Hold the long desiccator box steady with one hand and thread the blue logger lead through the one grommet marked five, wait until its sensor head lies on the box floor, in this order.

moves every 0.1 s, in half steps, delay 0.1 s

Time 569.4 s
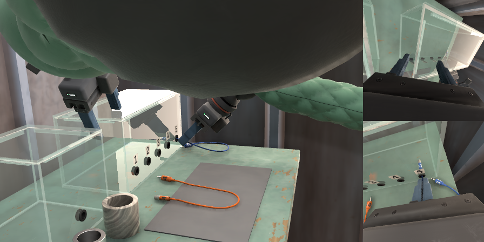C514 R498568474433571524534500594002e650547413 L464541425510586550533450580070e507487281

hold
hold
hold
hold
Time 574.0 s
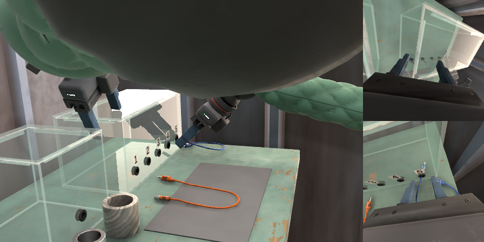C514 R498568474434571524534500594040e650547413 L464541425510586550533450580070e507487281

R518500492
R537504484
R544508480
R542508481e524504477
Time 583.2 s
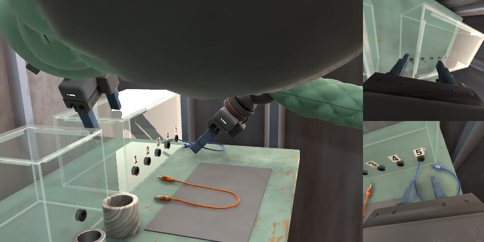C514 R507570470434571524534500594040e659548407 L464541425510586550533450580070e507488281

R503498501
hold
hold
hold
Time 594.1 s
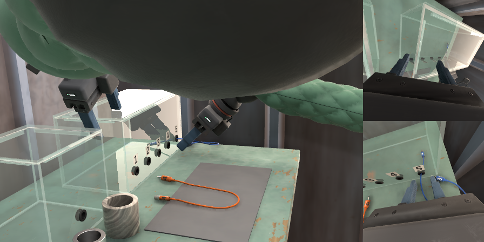C514 R499570473433571523534500594036e651547412 L464541425510586550532450580070e507488281

R541504479
R531500485
R515500494
hold
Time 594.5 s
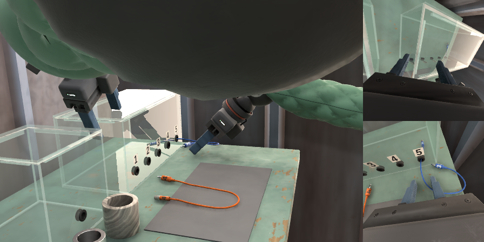C514 R506571469433571524534500594036e659548408 L464541425510586550532449580070e507488281

hold
hold
hold
hold
hold
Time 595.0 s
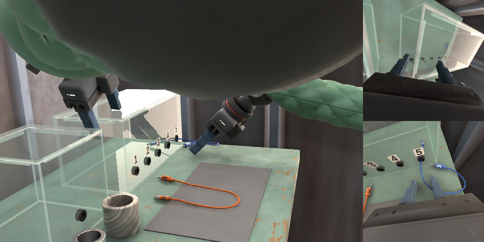C514 R506571470433571523534500594036e659548408 L464541425510586550532449580070e507488281

hold
hold
hold
hold
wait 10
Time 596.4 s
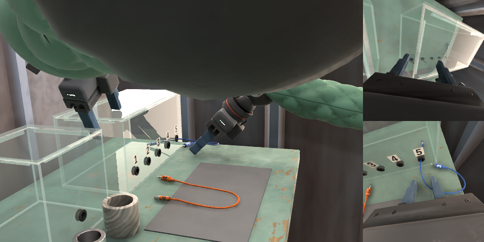C514 R506571470433571523534500594036e659548408 L464541425510586550532449580070e507488281

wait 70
R503498501500500500464
hold
hold
hold
hold
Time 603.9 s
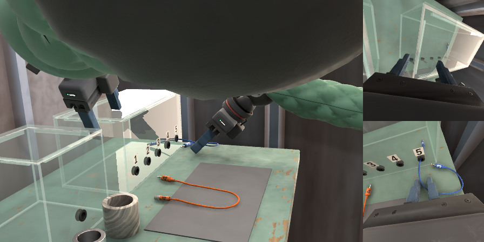C514 R506571470433571524534500594009e659548408 L464541425510586550532449580070e507488281

hold
R498498504
R489498509
R482498513
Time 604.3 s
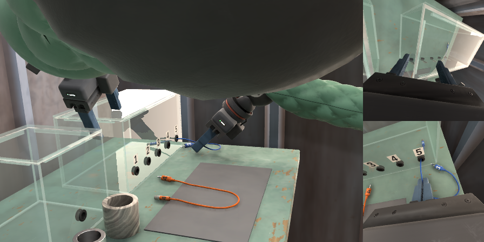C514 R506571470433571523534500594002e658548408 L464541425510586550532449580070e507488281

R481500515
R481500515
R481496515
R484490512
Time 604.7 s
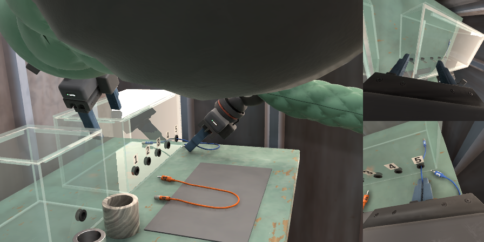C514 R501571473433571523534500594002e654547411 L464541425510586550532449580070e507488281

R488484507
R493482504
hold
hold
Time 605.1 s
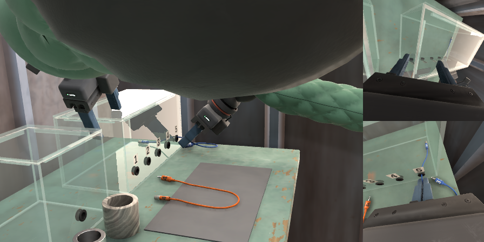C514 R498569474434571523534500594002e650547413 L464541425510586550532449580070e507488281

hold
hold
hold
hold
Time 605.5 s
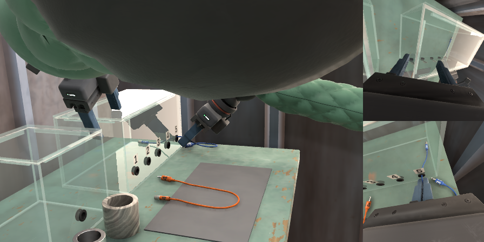C514 R498569474434571523534500594002e650547413 L464541425510586550532449580070e507488281

hold
hold
hold
hold
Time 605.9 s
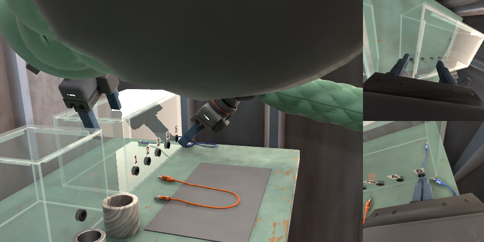C514 R498569474434571523534500594002e650547413 L464541425510586550532449580070e507488281

hold
hold
hold
hold
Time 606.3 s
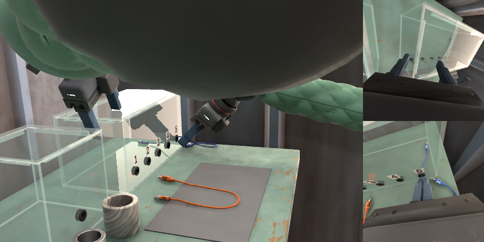C514 R498569474434571523534500594002e650547413 L464541425510586550532449580070e507488281

hold
hold
hold
hold
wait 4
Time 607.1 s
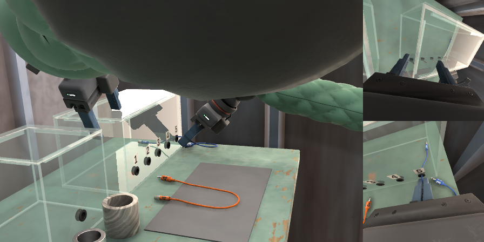C514 R498569474434571523534500594002e650547413 L464541425510586550532449580070e507488281

hold
hold
hold
hold
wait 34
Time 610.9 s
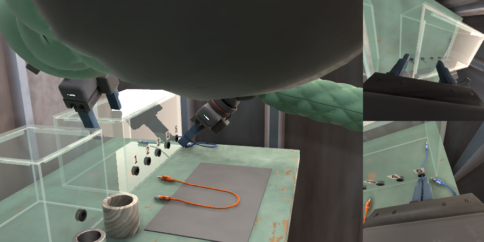C514 R498569474434571523534500594002e650547413 L464541425510586550532449580070e507488281

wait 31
R503498501500500500528
hold
hold
hold
hold
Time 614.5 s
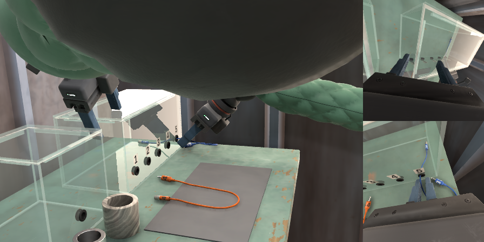C514 R498569474434571524534500594023e650547413 L464541425510586550532449580070e507488281

hold
hold
hold
hold
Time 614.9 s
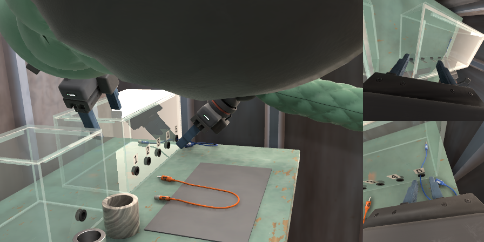C514 R498569474434571524534500594030e650547413 L464541425510586550532449580070e507488281

hold
hold
hold
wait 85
R504486500 L504502502498500501504
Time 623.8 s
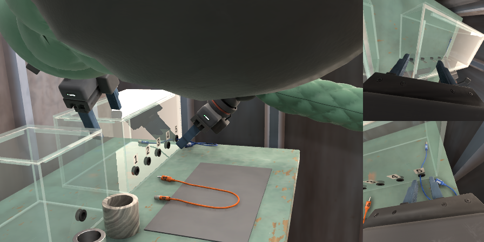C514 R498569474434571524534500594030e650547413 L464541425510586550532449580070e507488281

R509476500 L505500502
R514464497 L503494498
R519454494 L502482492
R526444492 L499462482e491482492
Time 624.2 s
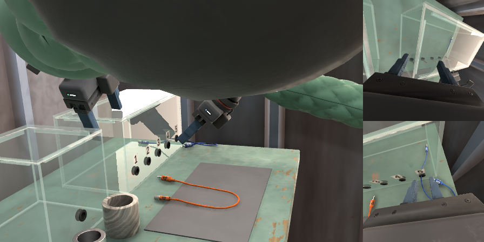C514 R499564474434571524534500594030e651547412 L464541425510586550533450580074e507487281

R534438490 L498446471e487474482
R542430485 L496430461
R546426483e507502489 L494422457
R540436489 L495432464
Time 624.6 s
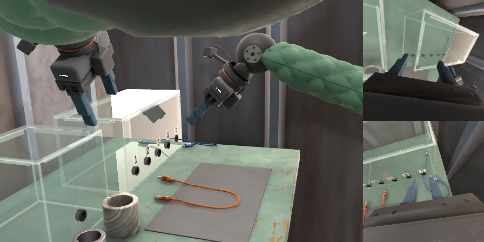C514 R507549471434571524534500594030e656548410 L463528418509586550533450580074e505480272

R528454493 L498452476
R515478498 L500474491
R505492502
L503498501
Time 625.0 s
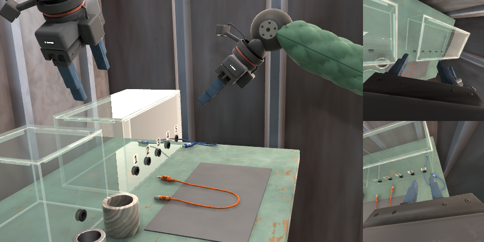C514 R512541469434571524534500594030e657548409 L462520413509586550533450580074e504478269

hold
hold
hold
L504496500
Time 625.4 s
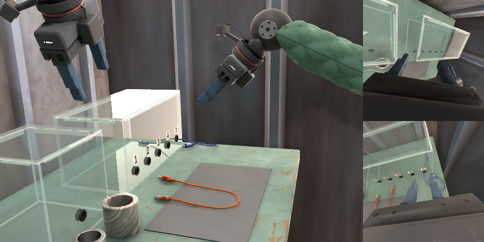C514 R512541469434571524534500594030e657548409 L462520413509586550533450580074e504478268

R503498501 L504496500
R503498501 L503496501
hold
L503496501
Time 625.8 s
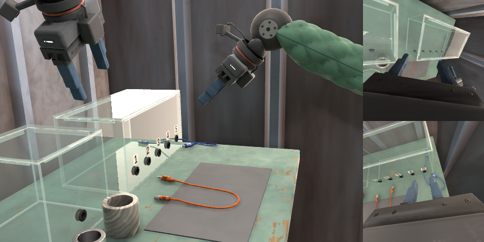C514 R512541469434571524534500594030e657548409 L462520413509586550533450580074e504478268

hold
hold
hold
hold
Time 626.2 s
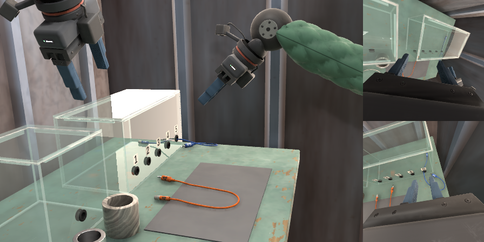C514 R512541469434571524534500594030e657548409 L462520413509586550533450580074e504478268

hold
hold
hold
hold
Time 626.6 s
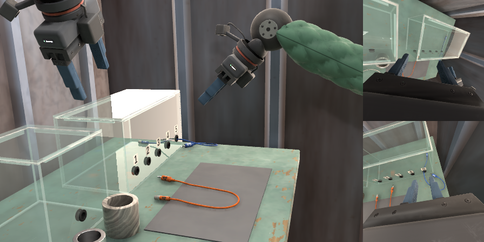C514 R512541469434571524534500594030e657548409 L462520413509586550533450580074e504478268

hold
hold
hold
hold
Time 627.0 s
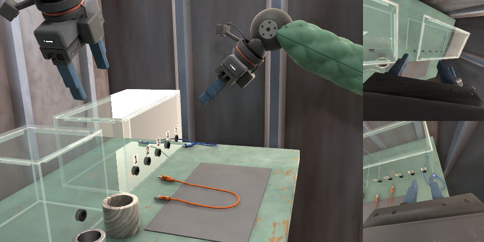C514 R512541469434571524534500594030e657548409 L462520413509586550533450580074e504478268

hold
hold
hold
hold
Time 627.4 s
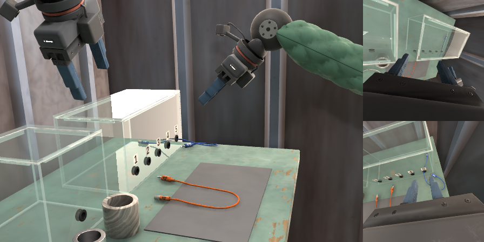C514 R512541469434571524534500594030e657548409 L462520413509586550533450580074e504478268

done
